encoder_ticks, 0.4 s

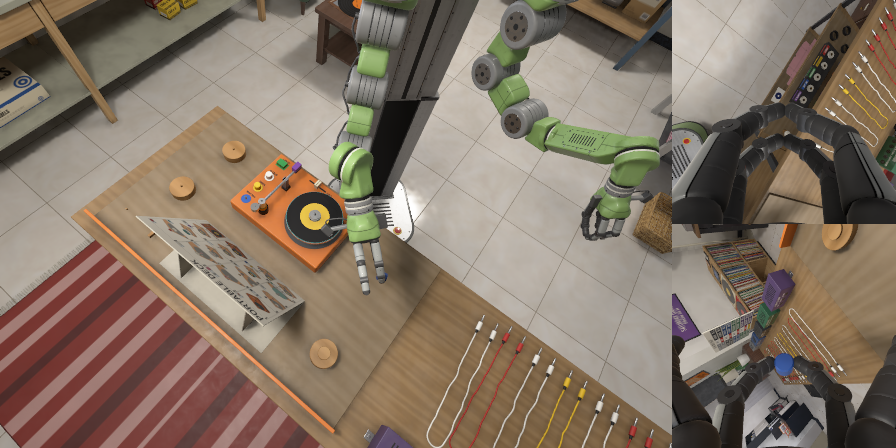R joints 19 19 14 111 164 117 -40, 642 -281 339, 77 16 -62, -64 16 -75, 126, tips 18 -98 131, 18 104 128, -18 17 149, -18 -17 150. L joints 20 -6 71 62 135 128 -76, 571 377 273, 40 14 -91, 91 -20 36, 0, tips 19 7 146, 18 -6 146, -18 -6 146, -18 7 146. Torso joints 827. Base. Camera 866 -467 1114, -41 14 -90, 13 99 10
2260,2265,2203,3310,3916,3381,1592,126,18,-98,131,18,104,128,-18,17,149,-18,-17,150,2281,1976,2859,2755,3582,3502,1182,0,19,7,146,18,-6,146,-18,-6,146,-18,7,146,827,0,0,2048

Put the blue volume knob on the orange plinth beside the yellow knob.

2184,2204,2198,3351,3891,3315,1472,126,18,-98,131,18,104,127,-18,7,147,-18,-7,147,2281,1976,2859,2755,3582,3502,1183,0,19,5,145,18,-3,145,-18,-3,144,-18,3,144,827,0,0,2048
